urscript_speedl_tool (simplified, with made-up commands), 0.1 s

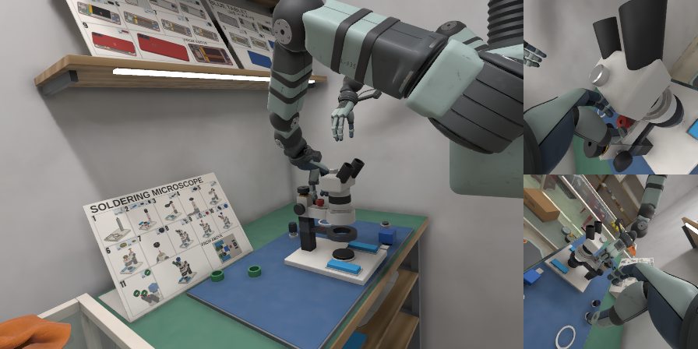R 269 76 976, 0 100 0, -72 0 -70, 65, tips 12 1 104, 20 78 106, 6 78 105, -8 34 55. L 140 216 801, -1 100 0, -73 0 -68, 29, tips 13 -19 104, 19 -61 105, 5 -60 105, -9 -34 55. Base. Camera 420, -2 18 98, 99 11 0

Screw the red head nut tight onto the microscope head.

right: speedl(in_tool([0.000, 0.000, 0.000, 0.00, 0.00, 0.00]), a=5)
right: rq_move(52)
right: set_thumb([0.000, 0.000, 0.000])
right: set_index([0.000, 0.000, 0.000])
right: set_middle([0.000, 0.000, 0.000])
right: set_ring([0.000, 0.000, 0.000])
left: speedl(in_tool([-0.008, -0.001, 0.046, 0.00, 0.01, -0.66]), a=5)
left: rq_move(161)
left: set_thumb([0.000, 0.000, 0.000])
left: set_index([0.000, 0.000, 0.000])
left: set_middle([0.000, 0.000, 0.000])
left: set_ring([0.000, 0.000, 0.000])
set_base([0.000, 0.000, 0.00])
